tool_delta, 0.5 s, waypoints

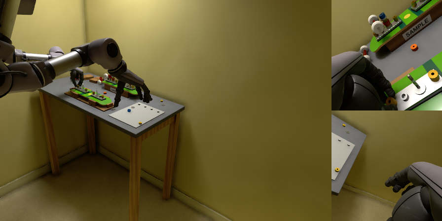R -106 343 787, 0 100 0, 77 0 64, 96, tips 15 -12 123, 26 105 124, 5 106 125, -16 106 122, -40 102 103. L -510 500 1343, 0 100 -1, -56 0 -83, 10, tips 15 -33 124, 22 -59 126, 5 -58 126, -11 -40 58, -27 -38 54. Base. Camera 1348, 4 43 90, 100 -8 0

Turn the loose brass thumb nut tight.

R500500500 L500498500500500389506t500502500i500497500m500496499r500500506l500500504
